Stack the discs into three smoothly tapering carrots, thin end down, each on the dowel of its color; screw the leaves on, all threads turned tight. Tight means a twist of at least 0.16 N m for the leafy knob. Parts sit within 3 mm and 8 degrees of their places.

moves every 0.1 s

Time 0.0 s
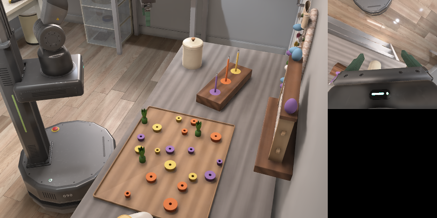C540 R480679625500600500482500598110e404573602

R499499500
B503496500
B510487500
R501500498 B519475500
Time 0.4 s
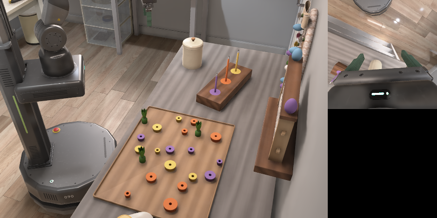C540 R482679622500600500482500598110e406573600

B527465500
B532458500
B533456500
B531458501
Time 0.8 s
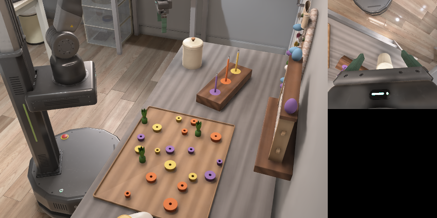C540 R500679606500600500482500598110e422573585

B527464501
B520473500
B511485500
hold
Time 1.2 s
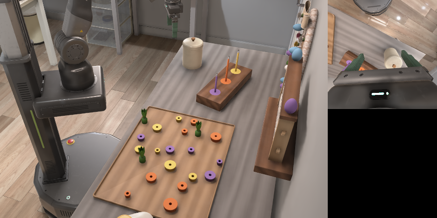C540 R510679597500600500482500598110e433573575

hold
hold
hold
hold
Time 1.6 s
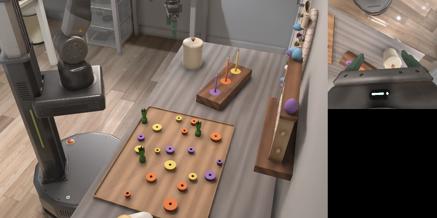C540 R509679598500600500482500598110e433573575

hold
hold
R497501489500499501460
R494503477500498502460
R492505466499497503460
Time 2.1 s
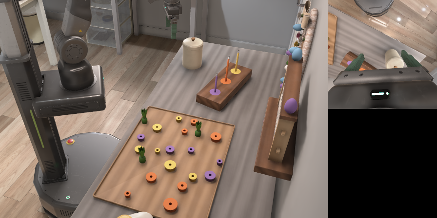C540 R508680593498600500481500598110e433572573

R490506457499495504500
R488507451499495505460
R487508447498495505460
R487508446498494505466
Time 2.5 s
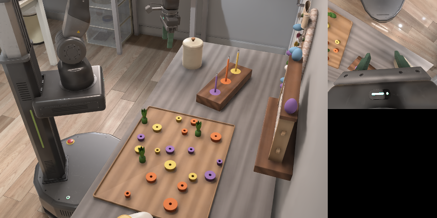C540 R503683572491600498473500596070e433572568

R487508446498494505500
R487508446497494505500
R487509446497494506500
R487509446497495506500
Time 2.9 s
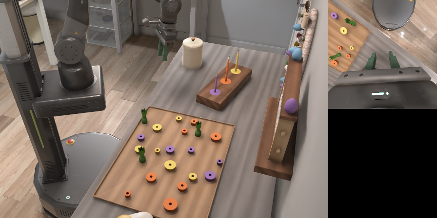C540 R498687548484598494464499593036e435572562

R488508446497495505500
R488508446497494505500
R487508446497494505500
R487508446497494505500
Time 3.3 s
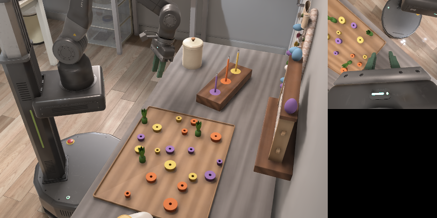C540 R493691524477597490457499590036e441574554

R488508445496494505500
R488508445496494505500
R488508446496494505500
R488508446496494504500
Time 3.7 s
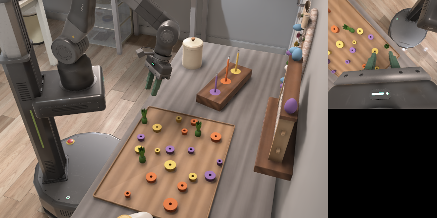C540 R487695500470594483449499586036e447577545

R488508446496494504500
R488508445496494505500
R488509445496494505500
R488508446496494504500
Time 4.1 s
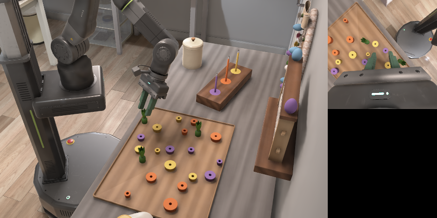C540 R482699476466591476442499581036e452582533

R488508446495494504500
R489507446495494504500
R489508446495494504500
R488508445495494504500
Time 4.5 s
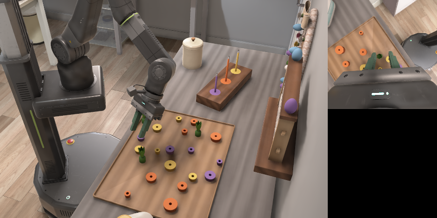C540 R477702455463588469436499577036e455588520

R489508446496494504500
R491506453496495503500
R492505461496496503500
R494503472496496502500
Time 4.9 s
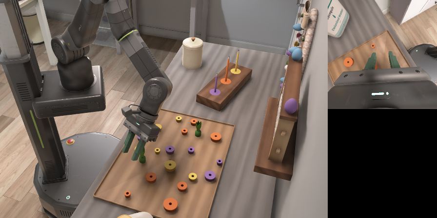C540 R472706431460583462430499571036e456596508

R497502482
R499500491
hold
hold
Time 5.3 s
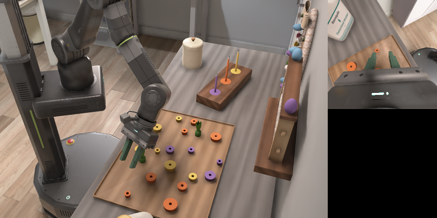C540 R472707425460582459428500570036e456597506

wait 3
R499499502
hold
hold
R499499501
hold
R499500500
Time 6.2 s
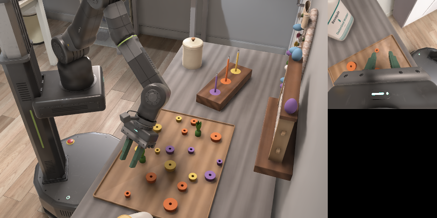C540 R471706426460582459428500570036e456597506

R498505494
R497510486
R496517479
R496522476500499501500
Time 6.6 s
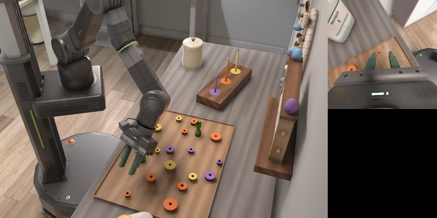C540 R471711420460582459428500570036e457602501

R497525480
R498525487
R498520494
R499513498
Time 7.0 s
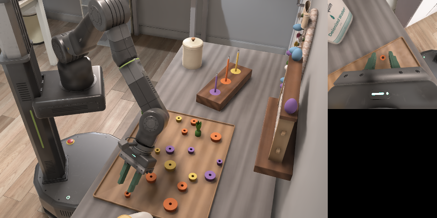C540 R470722413460582459428499569036e460610494

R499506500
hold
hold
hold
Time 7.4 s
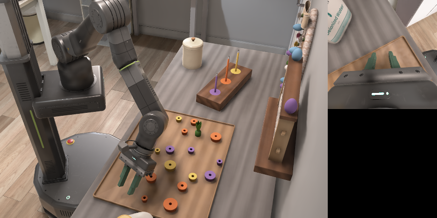C540 R469724413460582459428499569036e460611493

hold
R506499499
R513499496
R518500495
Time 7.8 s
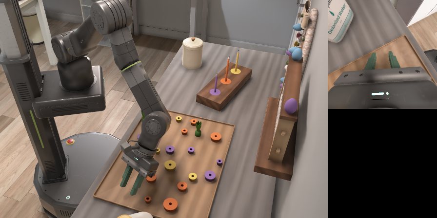C540 R472724412460582459428499569036e461612493

R520499494
R516499496
R511499497
hold
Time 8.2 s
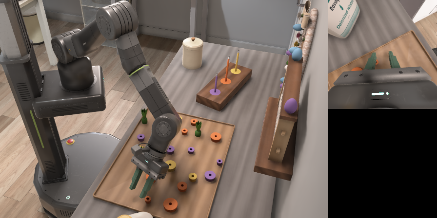C540 R480724410460582459428499569036e465616492

hold
R499500501
hold
hold
hold
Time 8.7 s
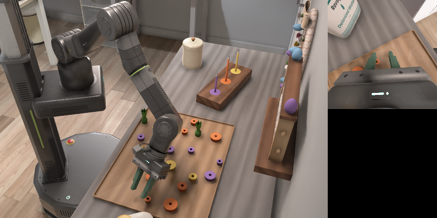C540 R480724410460582459428499569036e465617492

R507499498
R514499496500500499500
R514499497
R511498497
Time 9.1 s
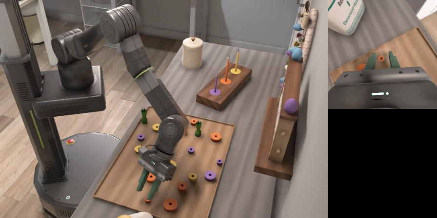C540 R485724408461582459428500569036e467619492

hold
R501499501
hold
hold
R499504500
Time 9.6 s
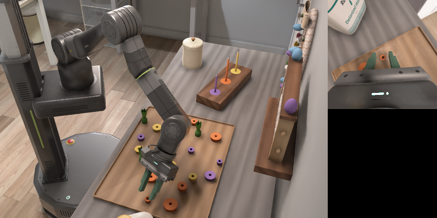C540 R486724408461582459428500569036e468620492

R500509500
R500514501
R499515501
R499512501
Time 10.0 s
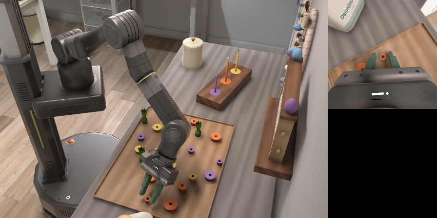C540 R487729408461582459428500569036e470623491

R499508501
R500503501
hold
R499499500499500500464
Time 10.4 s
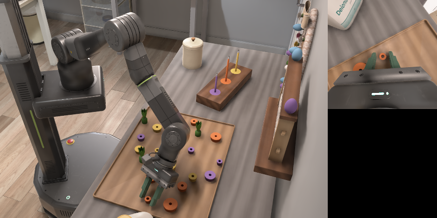C540 R487732408461582459428500569036e470625490

hold
hold
hold
hold
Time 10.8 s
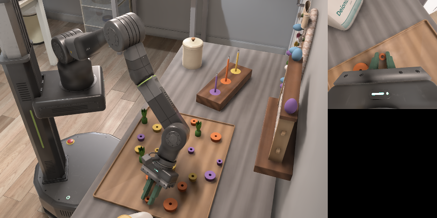C540 R487732408461582458428500569019e470625490

hold
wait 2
R499489501
R500478502
R503467507500499500500
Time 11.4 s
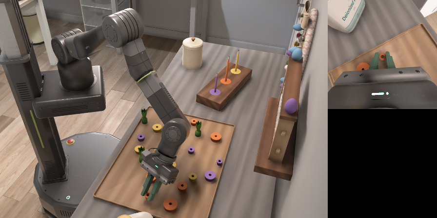C540 R487726408461582458427500569019e469622492

R506464514501496500500
R513469526500492500500
R520478537500488500500
R524484543500486500500
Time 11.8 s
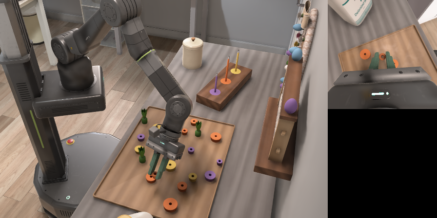C540 R494714421467582453418500557019e468610502

R524487545500486500500
R524488545500486500500
R524488545500486500500
R524489544501486500500
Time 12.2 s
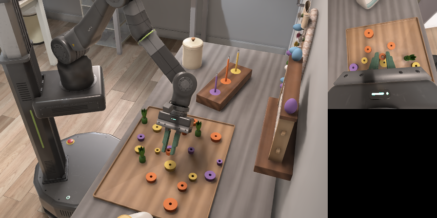C540 R505708441478582447408500538019e468600516

R523489545501486500500
R524488545500486500500
R524488545500486500500
R524488545501486500500
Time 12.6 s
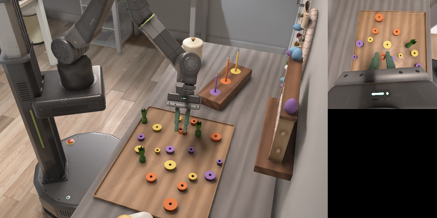C540 R516704461490582443402500517019e467593529

R524488545501486500500
R524488545500486499500
R524489546500486499500
R524488546500486500500
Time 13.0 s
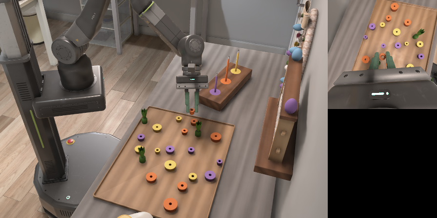C540 R527699481503582442400500496019e465589541

R524488546500485500500
R524488545500485500500
R524488545501486500500
R525487546501486500500
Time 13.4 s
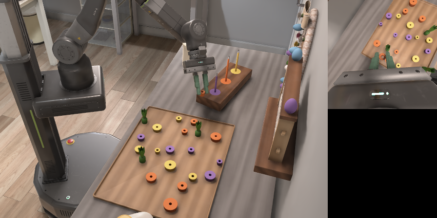C540 R538694502515582445404500474019e464586551

R525488546500485500500
R524488546500485499500
R524488546501486499500
R524488546501486500500
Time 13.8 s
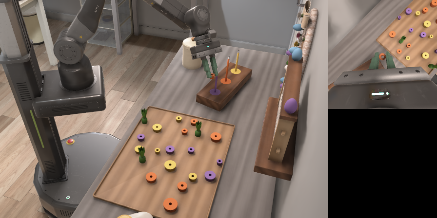C540 R550688522527582449412500453019e462585560

R525488546500485500500
R525488546500485500500
R524488546500486500500
R524488546500486499500
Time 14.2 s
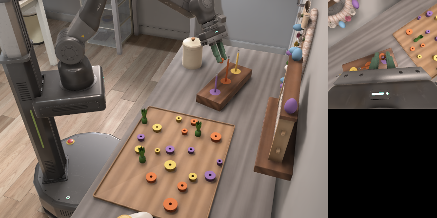C540 R561683543537582456425499434019e462585567

R524490545501485499500
R521497539501487500500
R517505531500490500500
R510510519500494500500
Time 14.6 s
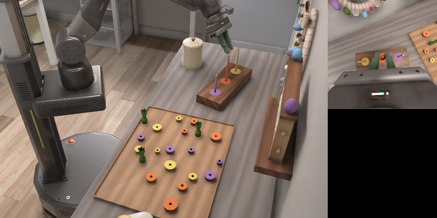C540 R570684559545582464437500422019e465588574

R504511508500497500500
R500507503
hold
hold
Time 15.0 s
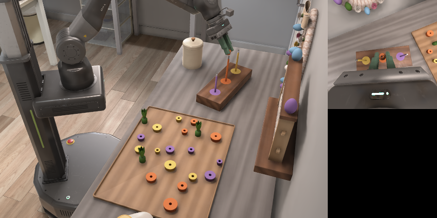C540 R570686560545582465439500421019e467589575

R499499499
hold
hold
R499499499
R498499498
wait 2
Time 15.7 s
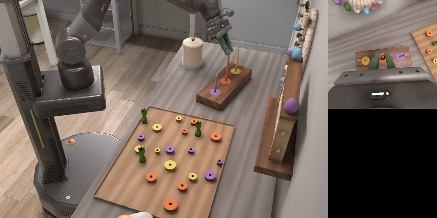C540 R570686560545582465439500421019e467589574

hold
R502500502
R504500503
R502501502
R500502501
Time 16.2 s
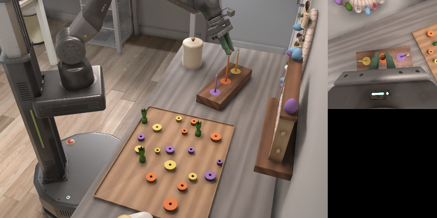C540 R571687561545582464439499421019e468590575

R499505500
R499509500
R499512500
R499515500
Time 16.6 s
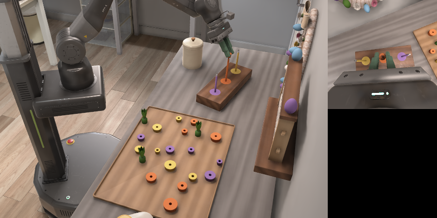C540 R571691561545582464438500421019e470591575

R500521499
R500528499
R499536500
R499543500
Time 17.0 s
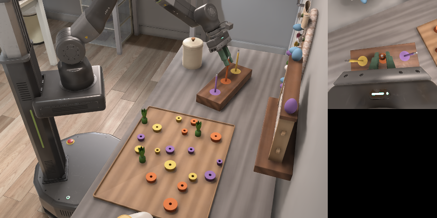C540 R571703561545582464438499421019e476597576

R500539500
R499532500
R499524500
R499517500
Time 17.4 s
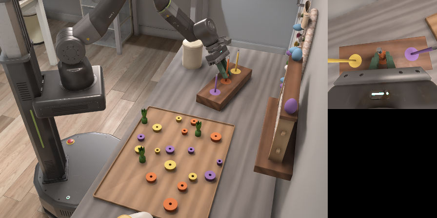C540 R571718561545582464439500421019e483604577

R499511500
R499505500500500499522
R499502500
hold
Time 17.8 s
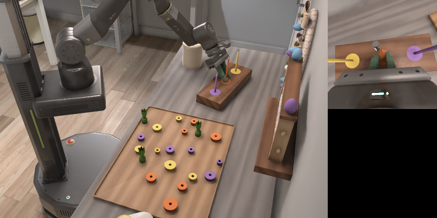C540 R571722561546582464438500421032e484606576

hold
hold
hold
R499489499
R499477499
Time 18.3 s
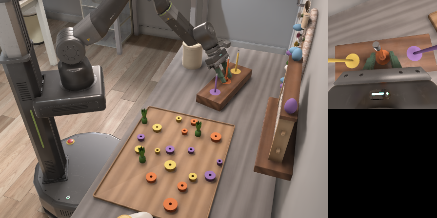C540 R571720561545582464438500421041e484605576

R499465500
R499457500
R499450500
R499447499
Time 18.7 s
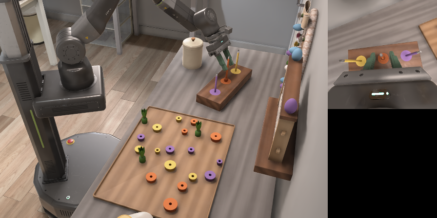C540 R571702561546582465439500421041e475596576

R495449493500502501500
R490455486500505500500
R480473472500509500500
R472492460500513500500
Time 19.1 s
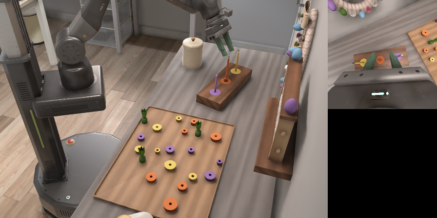C540 R567684554543582462433500426041e465587572

R469504454500515500500
R468509454500515500500
R468511455500514500500
R469510456499514500500
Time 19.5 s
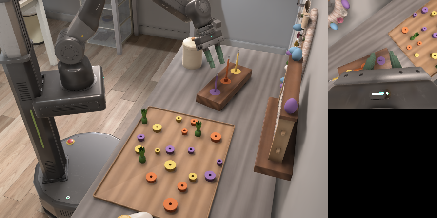C540 R553687533533582453418501443041e461584565

R469510456499515500500
R468511456500515500500
R468511456500514500500
R469510456500514500500
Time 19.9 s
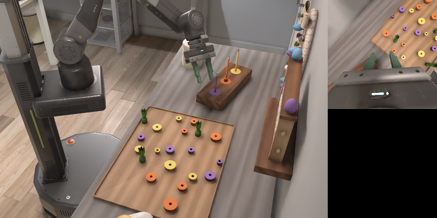C540 R540693514522582447407501462041e460583557

R469510456500515501500
R468511456500515501500
R469514458499514500500
R472519462499513500500
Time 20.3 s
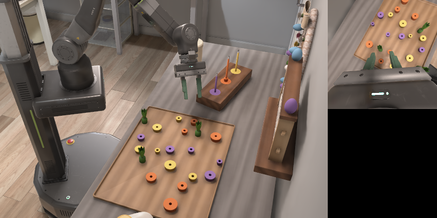C540 R526698494509582444401500484041e461584548

R480532473500509500500
R489543486500504500500
R495544495
R498538500499501500500
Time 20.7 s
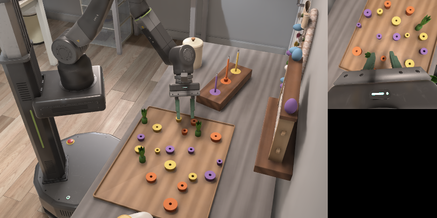C540 R521715486504582443400500492041e470593540

R499527501
R499516501
R499507501
hold
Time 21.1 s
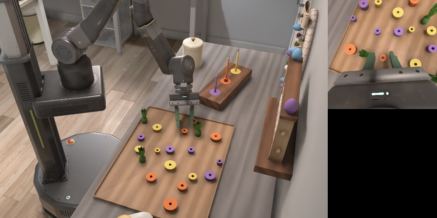C540 R521724486504582442400500493041e476598538

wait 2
R499499500
hold
R499503501
R499508502
R498513502
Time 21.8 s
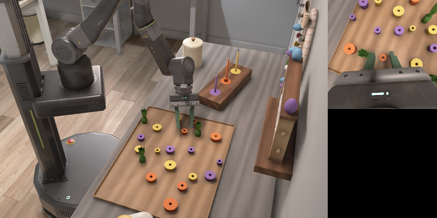C540 R521726486504582443400500493041e477599538

R498515501
R499512501
R499508501
R499503501
